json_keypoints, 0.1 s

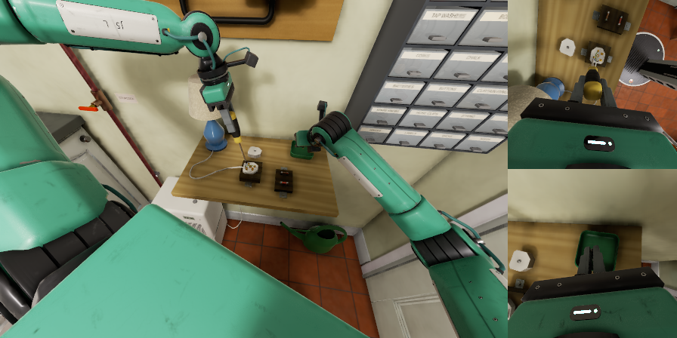R 657 122 912, 53 37 -76, 57 -82 0, 5. L 458 299 1056, 8 -20 -98, -90 -43 1, 28. Camera 123 40 1332, 58 32 -75, 49 -87 0
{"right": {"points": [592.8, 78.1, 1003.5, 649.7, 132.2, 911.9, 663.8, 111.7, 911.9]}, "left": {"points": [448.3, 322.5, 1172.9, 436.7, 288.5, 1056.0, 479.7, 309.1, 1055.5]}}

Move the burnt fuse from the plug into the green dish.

{"right": {"points": [595.6, 79.9, 1000.5, 654.2, 131.5, 908.8, 665.6, 114.6, 908.9]}, "left": {"points": [448.5, 322.1, 1169.1, 449.1, 294.2, 1052.0, 467.2, 302.8, 1051.7]}}
